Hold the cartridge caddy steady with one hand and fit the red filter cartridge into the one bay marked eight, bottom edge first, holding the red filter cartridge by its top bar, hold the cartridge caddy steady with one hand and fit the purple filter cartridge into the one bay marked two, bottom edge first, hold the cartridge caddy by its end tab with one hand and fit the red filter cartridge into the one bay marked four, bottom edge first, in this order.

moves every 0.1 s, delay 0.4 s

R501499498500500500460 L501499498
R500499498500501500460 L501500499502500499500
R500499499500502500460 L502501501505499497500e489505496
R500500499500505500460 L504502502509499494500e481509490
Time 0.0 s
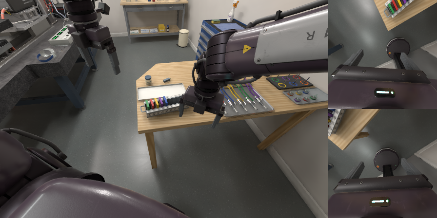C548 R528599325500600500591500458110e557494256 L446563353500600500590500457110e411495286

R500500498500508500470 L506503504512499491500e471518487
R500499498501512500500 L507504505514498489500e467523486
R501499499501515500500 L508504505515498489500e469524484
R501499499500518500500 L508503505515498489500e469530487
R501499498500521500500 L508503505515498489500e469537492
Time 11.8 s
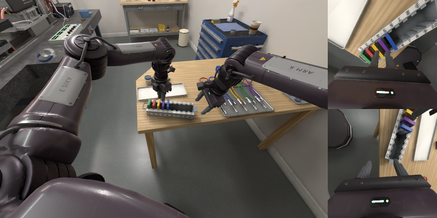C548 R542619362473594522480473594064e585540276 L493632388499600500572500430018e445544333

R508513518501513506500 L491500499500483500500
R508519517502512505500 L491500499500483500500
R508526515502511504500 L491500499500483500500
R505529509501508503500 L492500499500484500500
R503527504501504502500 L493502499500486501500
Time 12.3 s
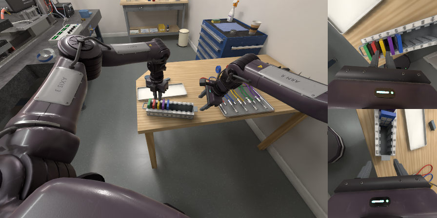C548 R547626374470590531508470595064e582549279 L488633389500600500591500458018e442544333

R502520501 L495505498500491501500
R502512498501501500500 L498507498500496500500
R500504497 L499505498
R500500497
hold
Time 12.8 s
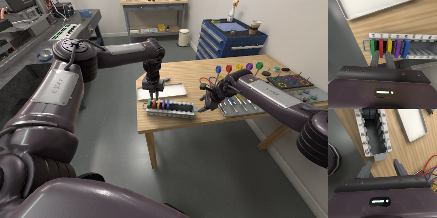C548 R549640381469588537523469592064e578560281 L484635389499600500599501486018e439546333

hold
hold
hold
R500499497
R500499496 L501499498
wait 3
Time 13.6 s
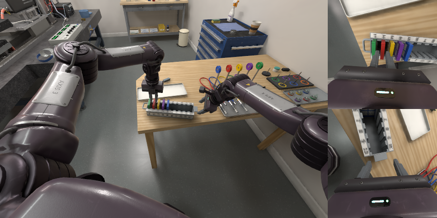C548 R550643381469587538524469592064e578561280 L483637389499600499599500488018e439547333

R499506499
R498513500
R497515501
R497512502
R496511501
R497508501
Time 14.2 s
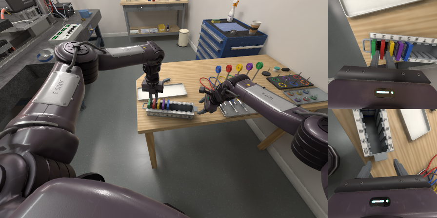C548 R549645381469587538524469592064e576563281 L483637389499600500599501488018e439547333

R498504499
hold
hold
R501498496501500500495
hold
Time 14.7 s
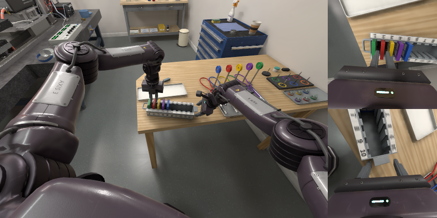C548 R548651383469587538524469592064e568567283 L483637389499600499599500488018e439547333

hold
R500499496500500500495
hold
R500499496500500500495
hold
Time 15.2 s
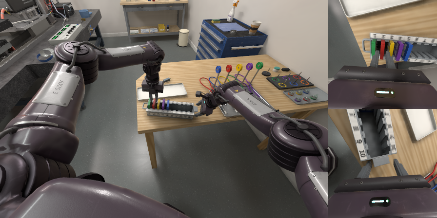C548 R547651384469587538524468592059e569567283 L483637389499600499599501488018e439547333

R501499496500500500495
hold
R500498495500500500495
hold
hold
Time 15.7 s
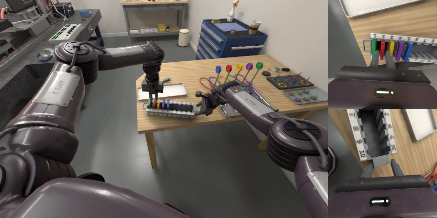C548 R547651384469587538524468592045e568567283 L483637389499600499599500488018e439547333

hold
R500498496500500500495
hold
hold
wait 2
R500498495
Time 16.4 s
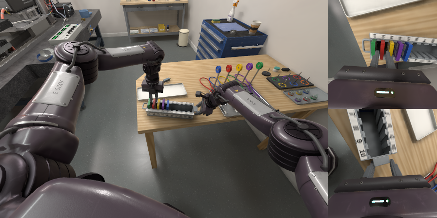C548 R547651383470587538524468592043e569567283 L483637389499600499599500488018e439547333

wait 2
L500502499500499500500
L499505499
L499509498501500499500
L500511498501500499500
L500511498
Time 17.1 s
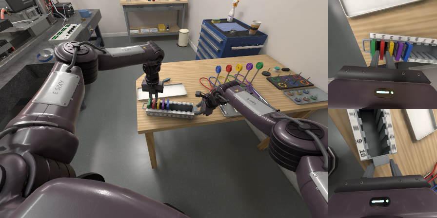C548 R547651383470587538524468592043e569567283 L483637389499600499599500489018e439547333

L500508498
L500504498
hold
hold
L500499498500500500482
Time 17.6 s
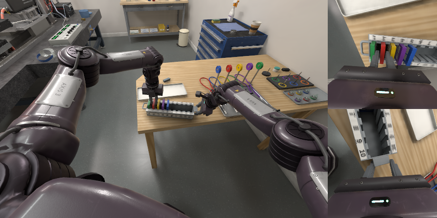C548 R547651383470587538524468592043e569567282 L483643389500600500599500489018e439550333

hold
hold
hold
hold
hold
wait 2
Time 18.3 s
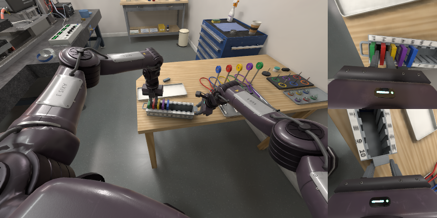C548 R547651383470587538524468592043e569567282 L483643390501600500599499489011e439551333

L500491497
L500482497
L500473498e504485499
L500466498e507480499
L501462498e508478498
L502463498e510477497
L510466497e516479497
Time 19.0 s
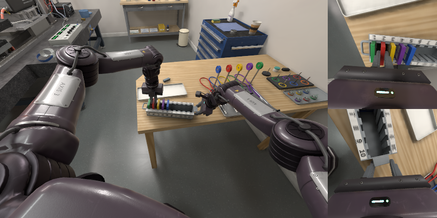C548 R547651383470587538524468592043e570567282 L483639389501600500599499489010e438547332

L521470495e524485499
L535482494e535489499
L545494493e544497500
L549498493e546504499
L548500493
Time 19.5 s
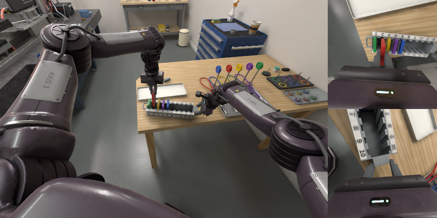C548 R548651383470587538524468592043e570567283 L486619389501600500599499489010e442534331

L547500493
L545501492
L536510493
L523519495
L510519496
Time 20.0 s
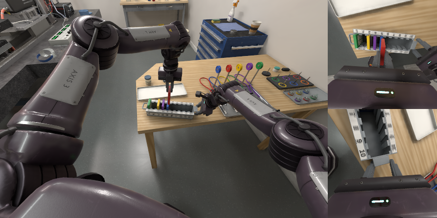C548 R547651383469587538524468592043e569567282 L510617387500600500599500489010e465535329

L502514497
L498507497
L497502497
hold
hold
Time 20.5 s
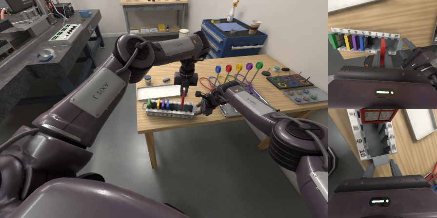C548 R547651383469587538524468592043e569567282 L525624385500600500599500489010e477543327

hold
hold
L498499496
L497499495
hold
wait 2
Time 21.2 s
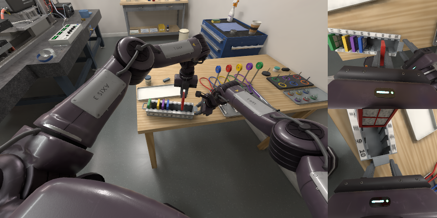C548 R547651383469587538524468592043e569567282 L525625385500600500599500489010e477543327

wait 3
L498501497503500500500
L499501497505501500500
L499499498506501500500
L499499498505500500500
hold
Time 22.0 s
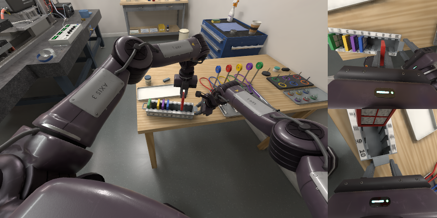C548 R547651383469587538524468592043e569567283 L524626385500600500599500489010e474542328

L500499497
hold
hold
hold
hold
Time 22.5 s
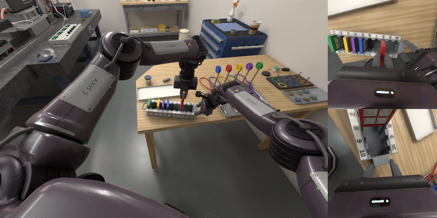C548 R547651383470587538524468592043e569567283 L524626385500600508599501488010e470540329

L500499498
L500499499
hold
hold
hold
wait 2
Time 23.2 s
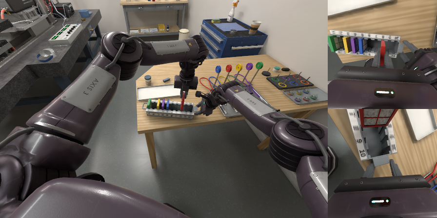C548 R547651383470587538524468592043e569567283 L525626385500600508599501488010e470541329

hold
L499502498
L499506498
L499507497
L500506497
L500505498
L499505498
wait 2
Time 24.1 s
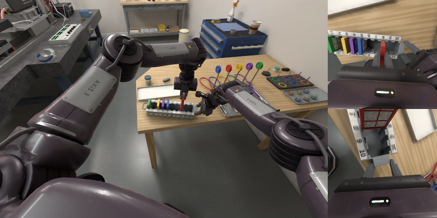C548 R547651383469587538524468592043e569567282 L525629385500600508599501488010e471542329

hold
L499506497
L499514497
L499519498
L499520498
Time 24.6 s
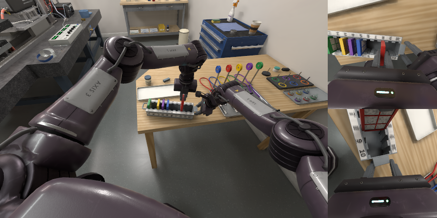C548 R547651383470587538524468592043e569567283 L525630385500600508599501488010e471543329

L499518498
L499514497
L499510497
L499507498
L499503498
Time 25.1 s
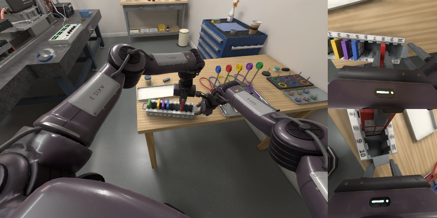C548 R547651383469587538524468592043e569567282 L525640385501600508599500488010e472549330

hold
hold
L499502498500500500510
L499502498500500500508
hold
hold
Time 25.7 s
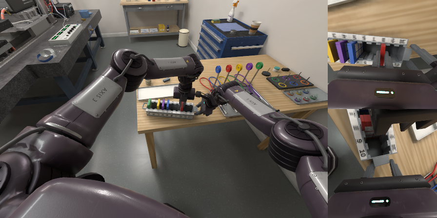C548 R547651383470587538524468592043e569567283 L525643385501600508599500488010e472551330

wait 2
L499492496499500500500
L499483496497500500500
L494477497496500500500
L484475497495500500500
L470479499495500500500
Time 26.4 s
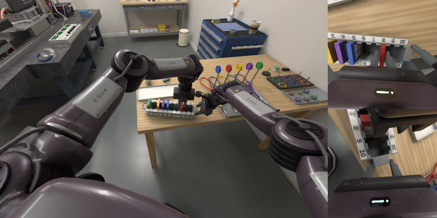C548 R547651383470587538524468592043e569567282 L525644385500600508599500488018e472551330

L456490502
L450498503
L452500503
L464503502
L481509499
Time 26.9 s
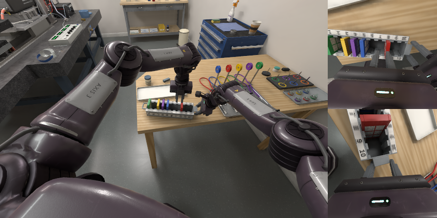C548 R547651383470587538524468592043e569567283 L515633386501600500599499488018e462545332

L493509498
L499504498
hold
hold
hold
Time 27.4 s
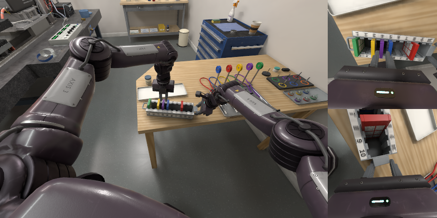C548 R547651383470587538524468592043e570567282 L497636387501600500599499488018e449545333

hold
hold
hold
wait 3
L501499499
hold
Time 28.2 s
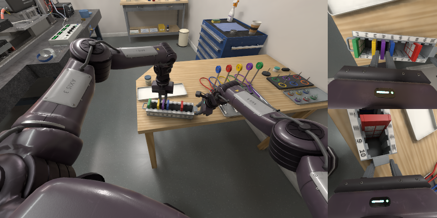C548 R547651383469587538524468592043e569567282 L497637387501600500599499488018e449545333

L500499498
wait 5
L500503498
L500508498500499501500
L500510497
L500510497500500500500
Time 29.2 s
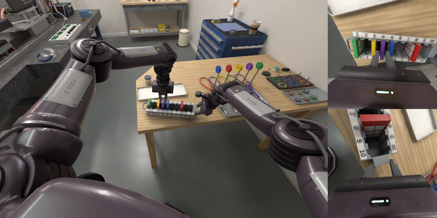C548 R547651383469587538524468592043e569567282 L497637388501600500599499488018e449546333

L500509498
L500507498
L500504498
hold
hold
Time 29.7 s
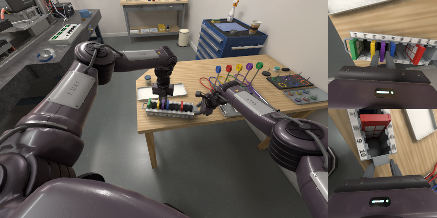C548 R547651383469587538524468592043e569567282 L497641387500600500599500489018e450549333

L500498498500500500481
hold
hold
L500499497
hold
hold
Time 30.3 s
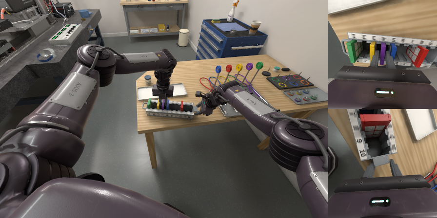C548 R547651383470587538524468592043e569567282 L497643388500600499599500489018e451549334

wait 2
L500490498e508494499
L500480498
L500471498
L500465497
L500460498
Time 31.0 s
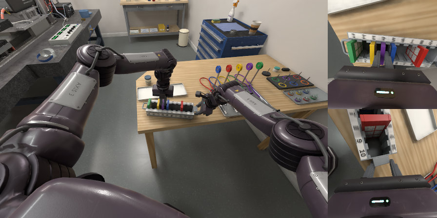C548 R547651383469587538524468592043e569567282 L497643388500600499599500489010e450548333

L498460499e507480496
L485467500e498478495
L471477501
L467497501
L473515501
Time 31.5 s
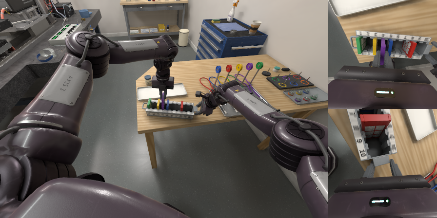C548 R547651383470587538524468592043e569567282 L497625388500600500599500489010e449538332

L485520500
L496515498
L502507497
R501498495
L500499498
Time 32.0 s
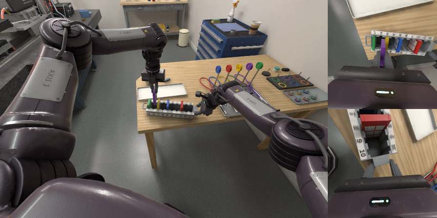C548 R548651383470587538524468592043e570567283 L483622389500600499599500489010e440536331

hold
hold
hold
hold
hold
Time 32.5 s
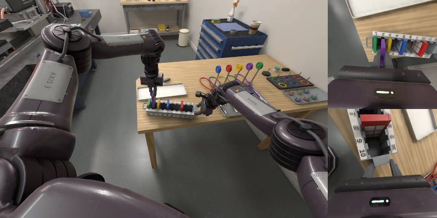C548 R547651383470587538524468592042e570567282 L483625389500600500599500489010e439537331

hold
L501502499
L501505500500501501500
L501506499
L501505499500500500500
L500505499
L499505498
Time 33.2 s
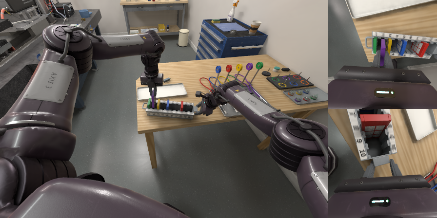C548 R547651383470587538524468592042e570567282 L483627390500600499599500488010e440538331

L500504498
L500504497
hold
hold
hold
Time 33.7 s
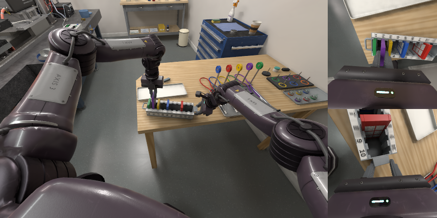C548 R547651383470587538524468592042e570567282 L483630390500600499599500488010e441540332

L500505498
L500513498
L501519498
L501520498
L500518498e509509502
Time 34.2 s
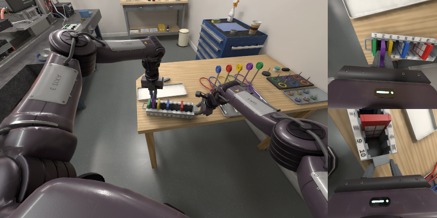C548 R547651383470587538524468592042e570567282 L483632390500600499599500488010e441541332

L500514498
L500510497
L500507497
hold
hold
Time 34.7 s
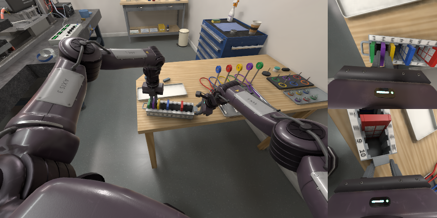C548 R547651383470587538524468592042e570567282 L483642390500600499599500488010e442545333

L500501498500500500510
L500501498500500500508
hold
hold
L500494498
L500486497
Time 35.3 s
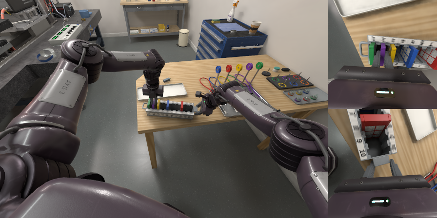C548 R547651383470587538524468592042e570567283 L483644390500600499599500488010e442546333

L502478497
L506473496
L517476495
L533487494
L544495493
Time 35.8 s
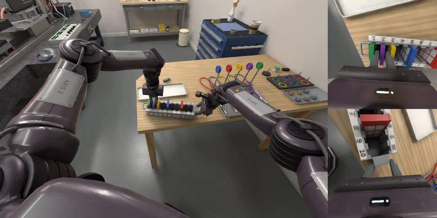C548 R547651383470587538524468592042e570567282 L483641389500600499599500488018e441544333

L548499492e546505499
L547499492e548506496
L546498492e550510493
L543499492e549512490
L538502493
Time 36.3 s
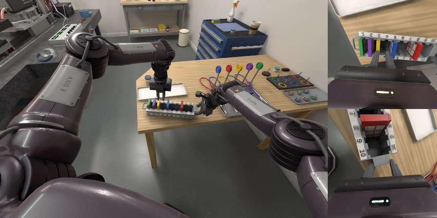C548 R547651383470587538524468592042e570567282 L499633387500600499599500488018e455542332

L527505494
L514508495
L504507497
hold
L498500497
